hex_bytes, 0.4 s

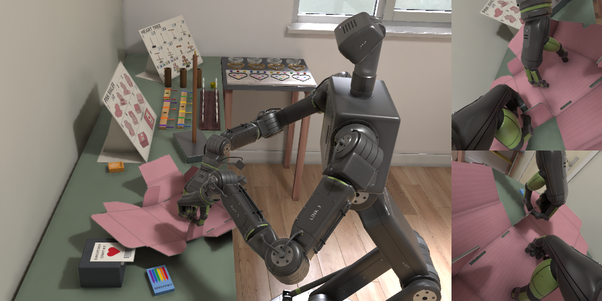R -42 957 1300, -1 100 -1, -58 -1 -82, 73, tips 15 2 124, 21 91 125, 4 90 125, -12 91 122, -27 90 109. L -63 915 1172, -12 98 -12, 69 0 -72, 0, tips 18 -38 106, 19 -52 109, 7 -45 63, -10 -43 56, -22 -41 51. Base. Camera 1755, 2 49 87, 100 -4 0

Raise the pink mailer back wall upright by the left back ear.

7F97FE7FE7FC8068303CC7FD80D7FC8008008008008008008008008008008008007F97E67F97F280682EFFF800800800800800800800800800800800800800800800800800800
